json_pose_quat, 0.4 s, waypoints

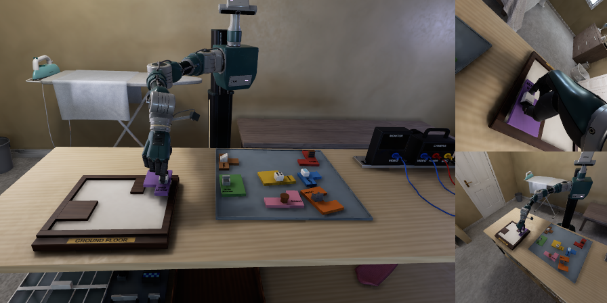R 664 -542 79, -8 -2 -100, 92 -38 -7, 13, tips 15 28 124, 15 68 125, 6 44 63, -10 43 56, -22 42 51. Base. Camera 1378 -687 531, -79 40 -45, 43 90 4
{"arm": {"position": [0.664, -0.542, 0.079], "rotation": [0.014, -0.829, -0.558, 0.041], "gripper": 0.013, "thumb": [0.015, 0.028, 0.124], "index": [0.015, 0.068, 0.125], "middle": [0.006, 0.044, 0.063], "ring": [-0.010, 0.043, 0.056], "little": [-0.022, 0.042, 0.051]}, "base": [0.000, 0.000, 0.000]}

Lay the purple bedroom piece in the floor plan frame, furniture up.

{"arm": {"position": [0.664, -0.543, 0.077], "rotation": [0.011, -0.829, -0.557, 0.043], "gripper": 0.000, "thumb": [0.017, 0.045, 0.119], "index": [0.017, 0.051, 0.120], "middle": [0.006, 0.045, 0.063], "ring": [-0.010, 0.042, 0.056]}}
